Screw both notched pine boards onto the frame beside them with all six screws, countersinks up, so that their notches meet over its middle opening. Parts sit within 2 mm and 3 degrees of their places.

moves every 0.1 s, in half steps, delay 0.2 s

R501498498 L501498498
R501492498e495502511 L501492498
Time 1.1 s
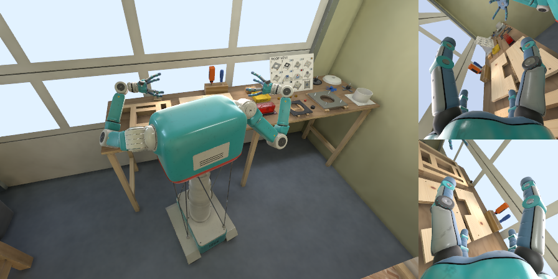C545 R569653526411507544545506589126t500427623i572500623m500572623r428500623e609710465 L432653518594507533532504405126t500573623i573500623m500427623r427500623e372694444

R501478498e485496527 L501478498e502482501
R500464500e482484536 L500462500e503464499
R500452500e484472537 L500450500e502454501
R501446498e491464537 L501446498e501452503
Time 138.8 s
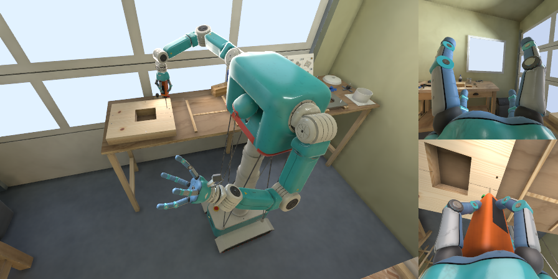C545 R434669536497600499595502470034t500476622i525500621m500525621r477500621e495598570 L475622331415448493534435568126t500573623i573500623m500427623r427500623e583682355

R516496528503508499500
R506496508
hold
hold
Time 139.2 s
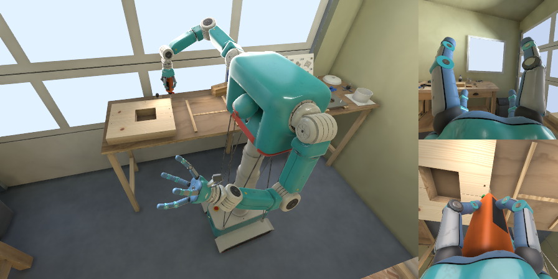C545 R439669545498600500592502461034t500476622i525500621m500525621r477500621e503590573 L476622331415448493534435568126t500573623i573500623m500427623r427500623e583682356

hold
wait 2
R500498500
hold
hold
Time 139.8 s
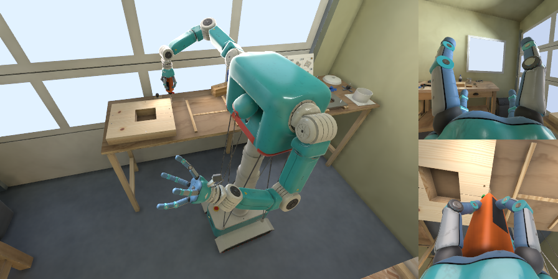C545 R439669545498600500592502461034t500476622i525500621m500525621r477500621e503590573 L475622331415448493534435568126t500573623i573500623m500427623r427500623e583682355

hold
B497500496
B488500486
B476501470
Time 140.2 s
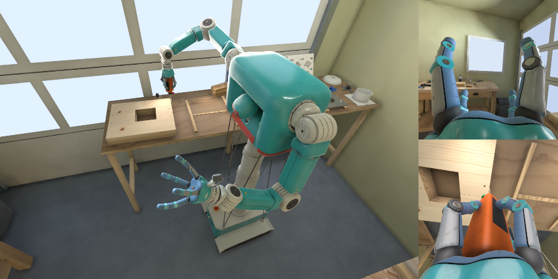C545 R439669545498600500592502461034t500476622i525500621m500525621r477500621e503590573 L475623331415448493534435568126t500573623i573500623m500427623r427500623e583682355

R513492506 L513492506 B464501455
R513492506 L511492505 B454500443
R508494502497502501500 B447499432
L497498501 B443499421
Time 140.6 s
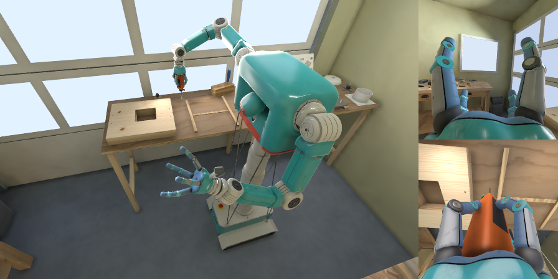C545 R461669559498600500588502453034t500476622i525500621m500525621r477500621e522590579 L478622343415448500540435565126t500573623i573500623m500427623r427500623e587682357

R502496501500500500500 B442500414
B445499413
B451498416
R498496499 B461497425
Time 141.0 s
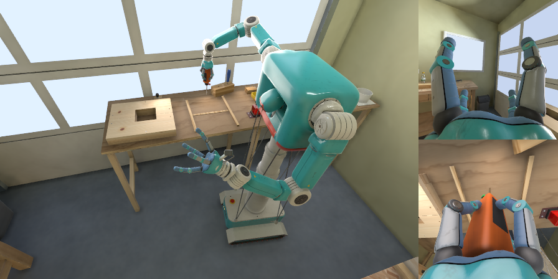C545 R507669581498600500579502438034t500476622i525500621m500525621r477500621e569590591 L487622366416448515550435557126t500573623i573500623m500427623r427500623e596682361

B472498438
R494496498 B484498455
R495496496 L497500495
hold
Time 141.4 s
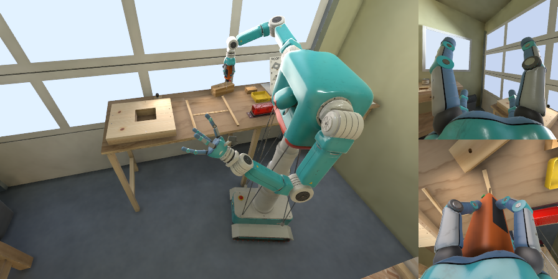C545 R543669596497600500569502428034t500476622i525500621m500525621r477500621e609590596 L492622385419448527558435549126t500573623i573500623m500427623r427500623e600682365

R492498498 L497500497
hold
hold
hold
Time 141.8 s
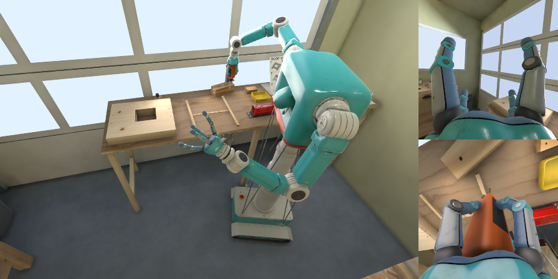C545 R546670598498600500566502425034t500476622i525500621m500525621r477500621e616590597 L489623389420448529559435548126t500573623i573500623m500427623r427500623e597682366

R498496499
hold
hold
hold
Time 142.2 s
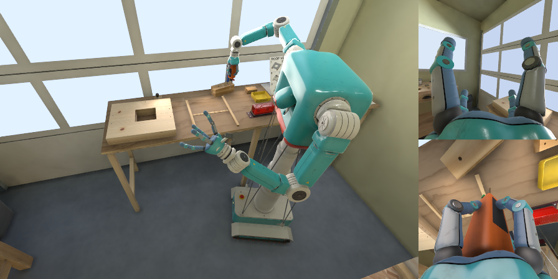C545 R547669598498600500566502425034t500476622i525500621m500525621r477500621e617590597 L490623389420448529559435548126t500573623i573500623m500427623r427500623e598682366

R519496512500506500500 B500500500
R537496528500512500500i458500466r540500469
R558494543500518500500
R569494553500524500500
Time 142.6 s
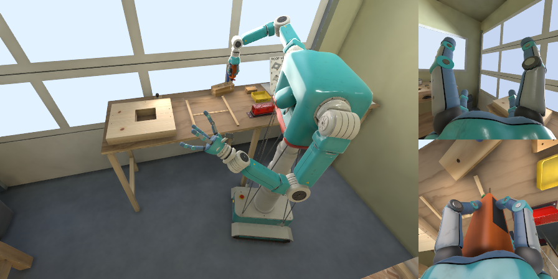C545 R549670600498600501564502423034t500476622i525500621m500525621r477500621e617589596 L490622389420448529559435548126t500573623i573500623m500427623r427500623e598682366

R576494559502526501500
R577494562502526501500
R577494562500524500500
R577494562500524500500
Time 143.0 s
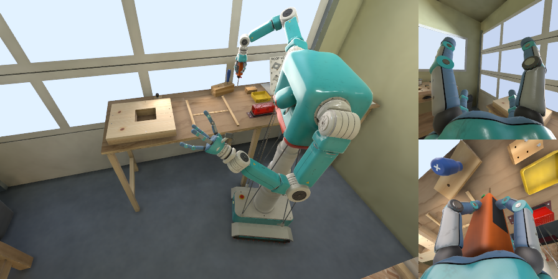C545 R564669612498600501550502413034t500476622i525500621m500525621r477500622e624578593 L490622389420448529559435547126t500573623i573500623m500427623r427500623e598682366

R581496563501526498500
R580498560501524498500
R575502557502522501500
R566508550502520501500
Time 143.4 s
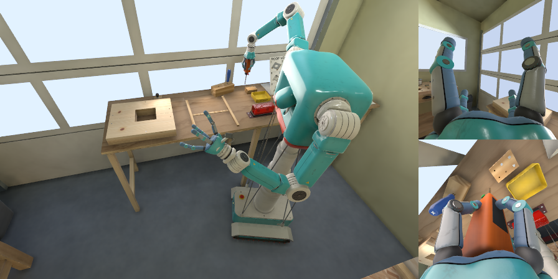C545 R581670625498600501532502405034t500476622i525500621m500525621r477500622e627571590 L490622389420448529559435547126t500573623i573500623m500427623r427500623e598682366

R548518534501514498500
R526526517501508498500
R511526505
R504520501500500500500
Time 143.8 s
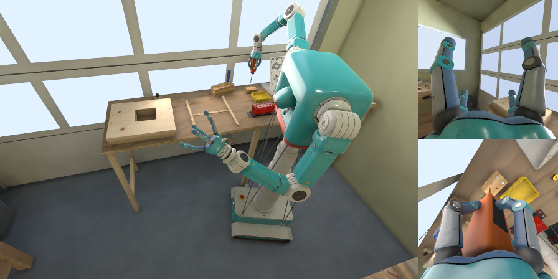C545 R593673634499600502520502402034t500476622i525500621m500525621r477500621e628571590 L490622389420448529559435547126t500573623i573500623m500427623r427500623e598682366

R503510499
hold
hold
hold
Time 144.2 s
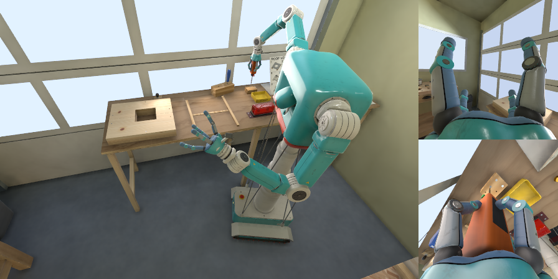C545 R594678635499600502520502402034t500476622i525500621m500525621r477500621e627574591 L490622389420448529559435548126t500573623i573500623m500427623r427500623e598682366

hold
R501500498
R503506499
R503510499
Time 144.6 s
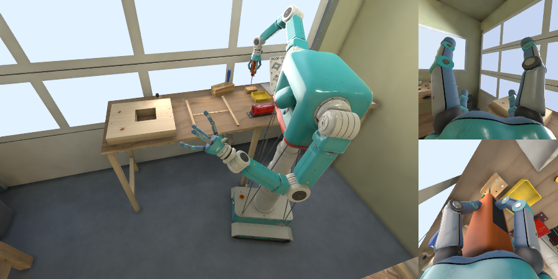C545 R594678635499600502520502402034t500476622i525500621m500525621r477500621e627574591 L490622389420448529559435548126t500573623i573500623m500427623r427500623e598682366

R502508501t500530481m501458467r540500470
R500506500
R501506498
R503508499
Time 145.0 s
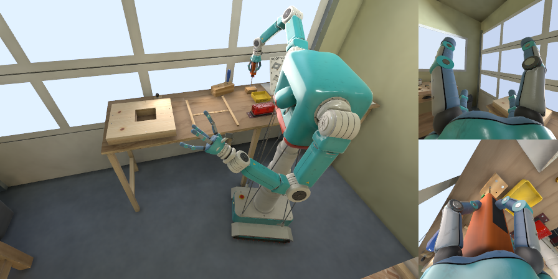C545 R594680635499600502520502402034t500476622i525500621m500525621r477500621e627576592 L490622389420448529559435547126t500573623i573500623m500427623r427500623e598682366

hold
hold
R501504498
hold
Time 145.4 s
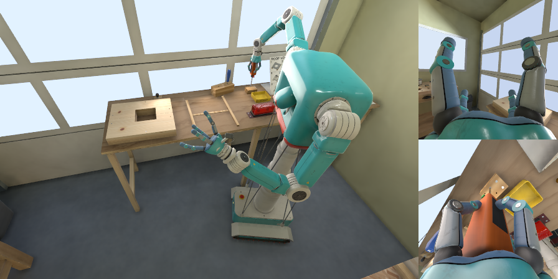C545 R595680635499600502520503402034t500476622i525500621m500525621r477500621e627576592 L490622389420448529559435547126t500573623i573500623m500427623r427500623e598682366

hold
R501496498
R501486498
R500470500
